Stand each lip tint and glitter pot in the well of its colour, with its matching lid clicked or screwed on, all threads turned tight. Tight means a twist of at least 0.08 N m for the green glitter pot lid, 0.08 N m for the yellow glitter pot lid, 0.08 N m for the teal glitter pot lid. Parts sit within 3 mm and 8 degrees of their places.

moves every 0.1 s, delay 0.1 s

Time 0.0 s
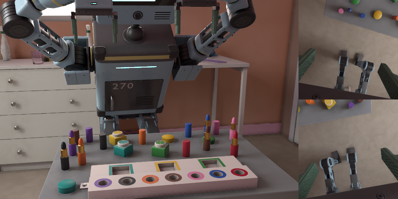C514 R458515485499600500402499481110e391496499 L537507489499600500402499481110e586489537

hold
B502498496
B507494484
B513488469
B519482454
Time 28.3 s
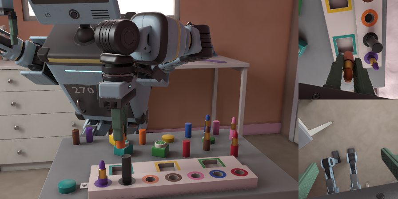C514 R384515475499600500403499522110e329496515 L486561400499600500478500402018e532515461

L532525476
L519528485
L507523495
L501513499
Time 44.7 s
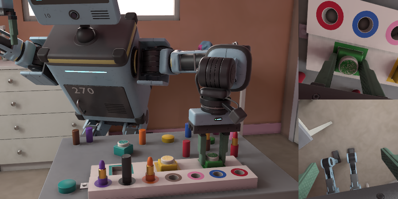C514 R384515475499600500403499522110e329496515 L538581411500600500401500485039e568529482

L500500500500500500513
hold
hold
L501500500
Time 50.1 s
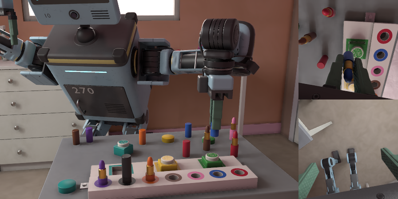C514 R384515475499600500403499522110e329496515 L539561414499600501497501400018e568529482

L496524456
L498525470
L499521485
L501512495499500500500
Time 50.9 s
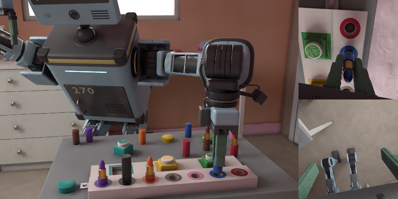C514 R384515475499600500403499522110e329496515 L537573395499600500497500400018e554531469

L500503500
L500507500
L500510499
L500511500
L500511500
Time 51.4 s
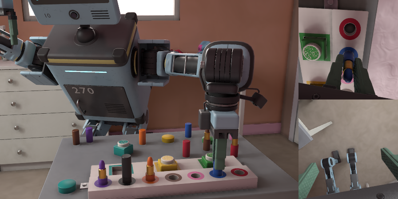C514 R384515475499600500403499522110e329496515 L537576395499600500497500400018e555533469

L500509500
L500505500
hold
hold
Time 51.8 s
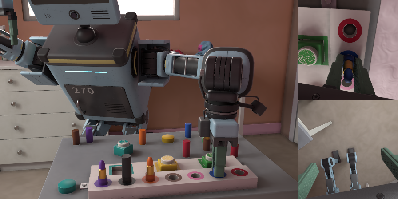C514 R384515475499600500403499522110e329496515 L537580395499600500497500400018e555534470

L500500500500500500514
hold
hold
hold
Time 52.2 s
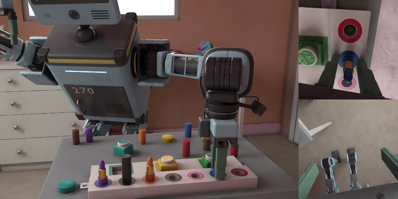C514 R384515475499600500403499522110e329496515 L537580395499600500497500400032e555534470

L500499500
L500495500e500494500
L500488500
L500475500
L500464502500499500500
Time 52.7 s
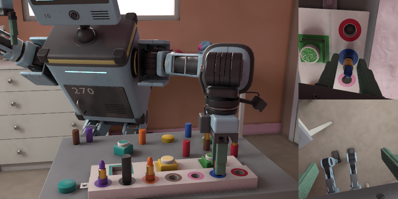C514 R384515474499600500403499522110e329496515 L537574395499600500497500400032e554531469

L505462510500491500500
L512467521500482500500
L520477533500472500500
L524486542500465500500
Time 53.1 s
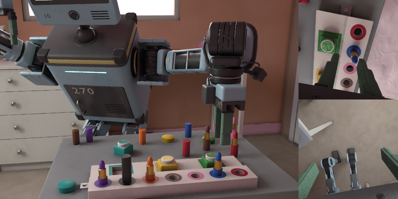C514 R384515474499600500403499522110e329496515 L542560403499600500522500402032e561527475

L525496545501463500500
L524501545501462500500
L524509545501462500500
L522515540500466500500
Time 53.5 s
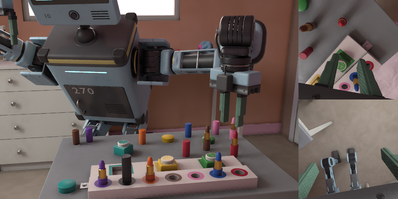C514 R384515475499600500403499522110e329496515 L552560422500600500570500428032e576530492

L515518528500476500500
L508517515501487501500
L503512506
L501505502500499500500
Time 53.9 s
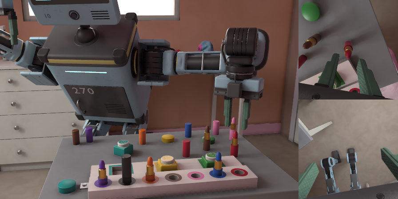C514 R384515475499600500403499522110e329496515 L557567431499600500585501447032e581533501

hold
hold
hold
L500507499
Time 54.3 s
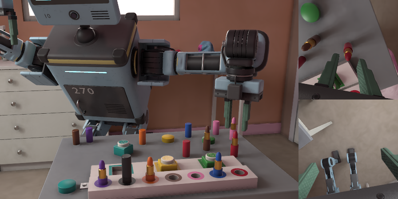C514 R384515475499600500403499522110e329496515 L557567431500600500585500447032e581533501

L500516500
L500525500
L500529500
L500525500
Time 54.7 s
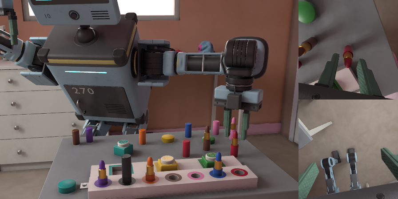C514 R384515475499600500403499522110e329496515 L557575431500600500585500447032e581535502

L500517500
L500508500
hold
hold
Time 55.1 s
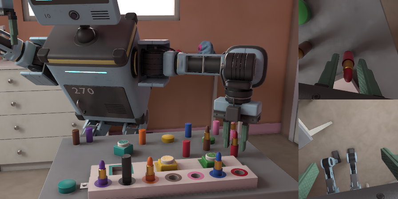C514 R384515475499600500403499522110e329496515 L557581430500600500585500447032e582536503

L500500500500500500468
hold
hold
hold
hold
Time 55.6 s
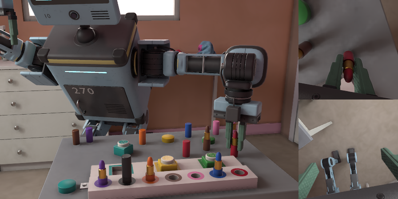C514 R384515475499600500403499522110e329496515 L557581430500600500585500447018e582536503

hold
L499492497500496500500
L498484493500490500500
L496481482500476500500e491492480
L494482471501462500500e484490470
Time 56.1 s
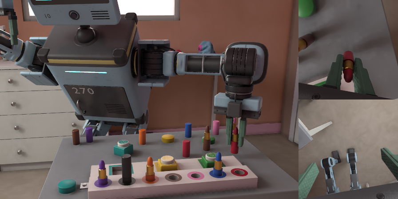C514 R384515475499600500403499522110e329496515 L556577428499600500590500457018e581535502

L493485464500454500500e480491466
L492490463500451499500e478492467
L492493463500450499500
L492495462500450499500
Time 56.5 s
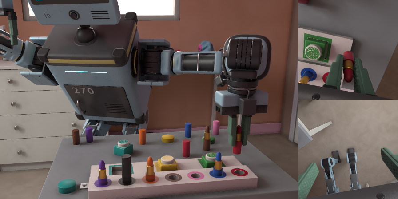C514 R384515474499600500403499522110e329496515 L553571413499600501597501523018e573532488

L493499464499452499500
L493502467499456500500
L495507477499469500500
L497510487500482499500
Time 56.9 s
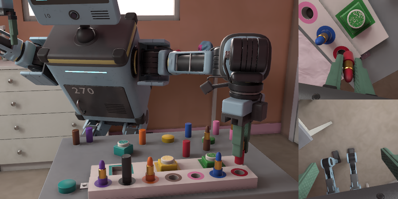C514 R384515475499600500403499522110e329496515 L550571399499600501562500579018e561530475

L500507494500492499500
L500502498
hold
hold
hold
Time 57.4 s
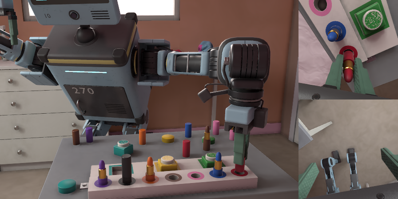C514 R384515475499600500403499522110e329496515 L550573397500600501553500585018e558530472

L500503500
L500507500
L500510500
L500511500
L500511500
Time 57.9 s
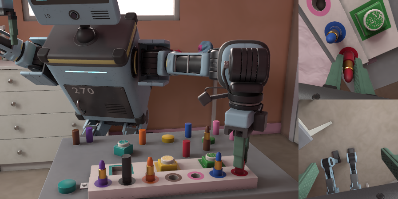C514 R384515475499600500403499522110e329496515 L550576397500600501553500585018e558532472

L500509500
L500505500
hold
hold
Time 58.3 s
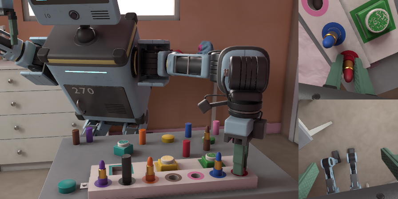C514 R384515475499600500403499522110e329496515 L550580397500600501553500585018e559533473

L500500500500500500514
hold
hold
hold
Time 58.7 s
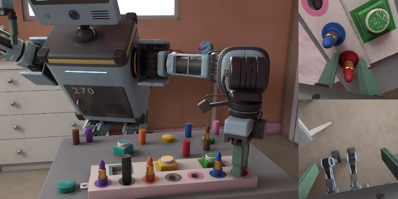C514 R384515475499600500403499522110e329496515 L550580397500600501553500585032e559533473

L500499500
L500494500
L500487500
L500476500
L499467502500501500500
